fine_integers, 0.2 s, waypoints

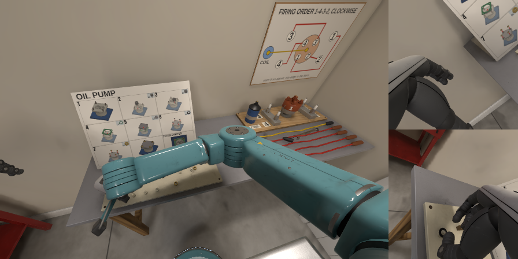R 380 182 26, 0 0 -100, 64 77 0, 11, tips 18 28 107, 17 65 108, 7 44 74. L 398 410 151, 0 0 -100, -100 0 0, 96, tips 15 12 123, 21 -106 124, 4 -106 125. Base. Head -14 44. Camera 170 -20 480, 69 -18 -70, -25 -97 0
38031,18191,2563,-10618,-29559,34,1103,1774,2847,10662,1745,6522,10796,664,4380,7376,39844,40967,15061,-22224,22204,-8,9600,1521,1198,12310,2118,-10567,12423,409,-10621,12529,0,0,0,-2486,7754

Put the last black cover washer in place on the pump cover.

38031,18191,363,-10747,-29512,34,1093,1768,2845,10661,1745,6517,10790,663,4385,7393,39912,40949,14995,-22223,22209,4,9600,1521,1198,12310,2118,-10567,12423,409,-10621,12529,5,1,-1,-2483,7757
